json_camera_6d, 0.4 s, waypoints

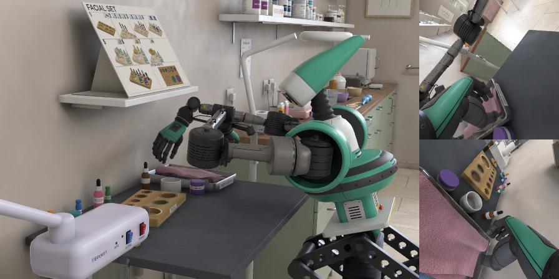R -157 68 2181, -29 88 38, -48 21 -85, 46, tips 15 16 124, 21 77 126, 4 77 125, -12 77 121, -28 80 110. L 54 71 2027, -26 89 36, -46 22 -86, 30, tips 15 -24 125, 21 -70 126, 4 -69 126, -13 -70 122, -28 -72 109. Base. Camera 1343, 2 -98 -18
{"right": {"position": [-0.157, 0.068, 2.181], "rotation": [0.828, 0.426, -0.365, -0.483, 0.209, -0.851], "gripper": 0.046, "thumb": [0.015, 0.016, 0.124], "index": [0.021, 0.077, 0.126], "middle": [0.004, 0.077, 0.125], "ring": [-0.012, 0.077, 0.121], "little": [-0.028, 0.080, 0.110]}, "left": {"position": [0.054, 0.071, 2.027], "rotation": [0.849, 0.393, -0.354, -0.459, 0.215, -0.862], "gripper": 0.030, "thumb": [0.015, -0.024, 0.125], "index": [0.021, -0.070, 0.126], "middle": [0.004, -0.069, 0.126], "ring": [-0.013, -0.070, 0.122], "little": [-0.028, -0.072, 0.109]}, "base": [0.000, 0.000, 0.000]}

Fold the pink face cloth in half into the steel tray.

{"right": {"position": [-0.170, 0.107, 2.195], "rotation": [0.827, 0.427, -0.365, -0.483, 0.209, -0.850], "gripper": 0.045, "thumb": [0.015, 0.016, 0.124], "index": [0.021, 0.077, 0.126], "middle": [0.004, 0.077, 0.125], "ring": [-0.012, 0.078, 0.121], "little": [-0.028, 0.080, 0.110]}, "left": {"position": [0.054, 0.071, 2.027], "rotation": [0.849, 0.392, -0.354, -0.459, 0.215, -0.862], "gripper": 0.031, "thumb": [0.015, -0.023, 0.124], "index": [0.021, -0.070, 0.126], "middle": [0.004, -0.069, 0.126], "ring": [-0.013, -0.069, 0.122], "little": [-0.028, -0.071, 0.109]}, "base": [0.000, 0.000, 0.000]}
